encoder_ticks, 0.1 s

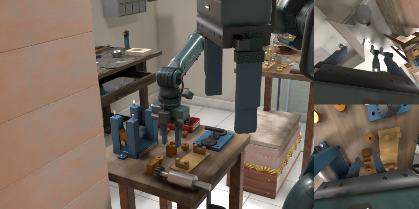R joints 77 55 -102 103 -103 70 1, 429 -267 49, 0 0 -100, -77 64 0, 38. L joints -27 132 34 84 126 -93 17, 455 382 414, 0 0 -100, 0 -100 0, 110. Torso joints 419. Base. Camera 577 769 561, -10 -93 -35, -99 12 -4
2922,2675,886,3219,872,2839,2057,38,1736,3546,2431,3004,3483,994,2240,110,419,0,0,2048

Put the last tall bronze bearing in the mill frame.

2907,2668,882,3207,861,2824,2057,38,1736,3546,2431,3004,3482,994,2240,110,419,0,0,2048
